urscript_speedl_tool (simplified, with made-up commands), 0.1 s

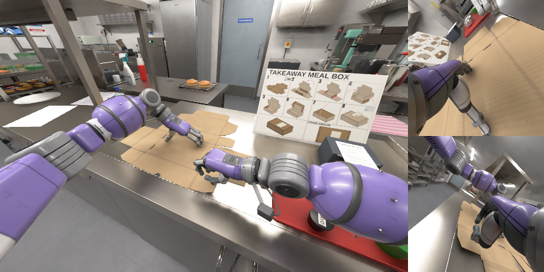R -3 334 263, -46 85 27, -73 -53 42, 0, tips 17 37 106, 19 57 108, 6 43 72, -10 40 65. L -89 372 462, 6 98 16, -97 2 24, 96, tips 13 31 111, 20 -121 113, 4 -122 114, -13 -125 110. Base. Head 13 36. Camera 1271, 0 58 81, 100 0 0

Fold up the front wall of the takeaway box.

right: speedl(in_tool([-0.005, -0.016, 0.003, 0.25, -0.01, 0.06]), a=5)
right: rq_move(242)
right: set_thumb([0.000, -0.018, 0.000])
right: set_index([-0.004, 0.023, 0.000])
right: set_middle([0.000, 0.000, 0.000])
right: set_ring([0.000, 0.000, 0.000])
left: speedl(in_tool([0.000, 0.000, 0.000, 0.00, 0.00, 0.00]), a=5)
left: rq_move(0)
left: set_thumb([0.000, 0.000, 0.000])
left: set_index([0.000, 0.000, 0.000])
left: set_middle([0.000, 0.000, 0.000])
left: set_ring([0.000, 0.000, 0.000])
set_base([0.000, 0.000, 0.00])
set_head([0.00, 0.00])
